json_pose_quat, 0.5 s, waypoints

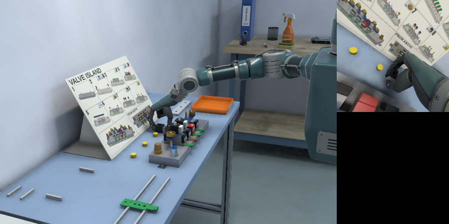R 665 -289 22, 1 1 -100, 100 9 1, 38, tips 15 20 124, 24 73 125, 6 73 126, -10 43 56, -22 42 50. Base. Camera 51 859 556, 42 -84 -34, -89 -45 -1
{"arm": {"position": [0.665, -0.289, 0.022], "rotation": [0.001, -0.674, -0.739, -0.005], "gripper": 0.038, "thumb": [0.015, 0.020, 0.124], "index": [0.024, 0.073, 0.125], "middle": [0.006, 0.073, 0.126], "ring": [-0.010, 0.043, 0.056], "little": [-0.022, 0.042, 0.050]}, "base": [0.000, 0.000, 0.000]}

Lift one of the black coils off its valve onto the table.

{"arm": {"position": [0.664, -0.288, 0.021], "rotation": [0.000, -0.674, -0.739, -0.006], "gripper": 0.048, "thumb": [0.015, 0.014, 0.124], "index": [0.024, 0.079, 0.125], "middle": [0.006, 0.079, 0.125], "ring": [-0.010, 0.042, 0.057], "little": [-0.022, 0.041, 0.052]}}
